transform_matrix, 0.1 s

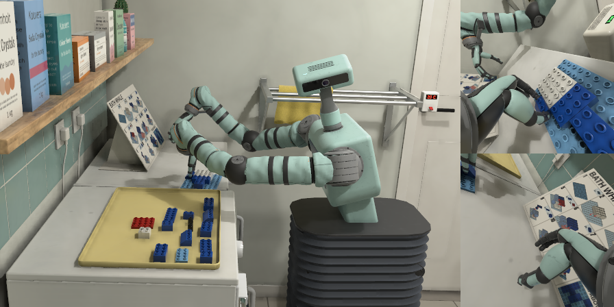R 639 -414 926, -1 0 -100, 86 51 -1, 64, tips 13 1 104, 18 78 105, 3 78 105. L 581 -129 880, 0 0 -100, 15 99 0, 16, tips 12 -19 104, 13 -58 105, 6 -38 52. Base. Camera 497 1696 1527, -3 -95 -30, -100 2 4
right matrix: -0.510 0.860 -0.007 0.639 0.860 0.510 0.000 -0.414 0.004 -0.006 -1.000 0.926; gripper: 0.064; thumb: 0.013 0.001 0.104; index: 0.018 0.078 0.105; middle: 0.003 0.078 0.105
left matrix: -0.989 0.151 0.000 0.581 0.151 0.989 -0.003 -0.129 0.000 -0.003 -1.000 0.880; gripper: 0.016; thumb: 0.012 -0.019 0.104; index: 0.013 -0.058 0.105; middle: 0.006 -0.038 0.052
base: 0.000 0.000 0.000

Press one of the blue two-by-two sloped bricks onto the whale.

right matrix: -0.510 0.860 -0.007 0.640 0.860 0.510 0.000 -0.414 0.004 -0.006 -1.000 0.926; thumb: 0.012 0.000 0.104; index: 0.018 0.077 0.106; middle: 0.003 0.077 0.105
left matrix: -0.988 0.152 -0.001 0.581 0.152 0.988 -0.001 -0.133 0.000 -0.001 -1.000 0.879; gripper: 0.001; thumb: 0.013 -0.034 0.101; index: 0.015 -0.044 0.101
